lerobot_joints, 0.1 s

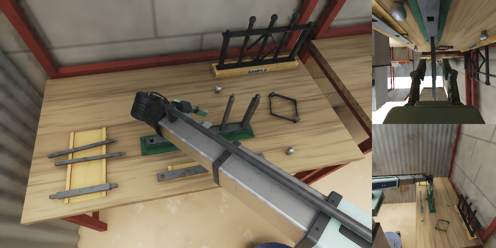R joints 55 76 167 167 -48 -110 -58, 300 -631 129, -85 -1 -53, 1 -100 0, 38. Torso joints 713. Base. Camera 461 -245 761, -12 -51 -85, -98 19 3
{"j1.pos": 54.8, "j2.pos": 75.8, "j3.pos": 166.5, "j4.pos": 166.5, "j5.pos": -48.1, "j6.pos": -109.6, "j7.pos": -58.2, "grip.pos": 39, "t1.pos": 713.0, "forward.pos": 0.0, "left.pos": 0.0, "turn_left.pos": 0.0}

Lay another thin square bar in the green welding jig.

{"j1.pos": 53.1, "j2.pos": 78.1, "j3.pos": 174.2, "j4.pos": 174.2, "j5.pos": -37.4, "j6.pos": -105.9, "j7.pos": -56.1, "grip.pos": 39, "t1.pos": 713.0, "forward.pos": 0.0, "left.pos": 0.0, "turn_left.pos": 0.0}
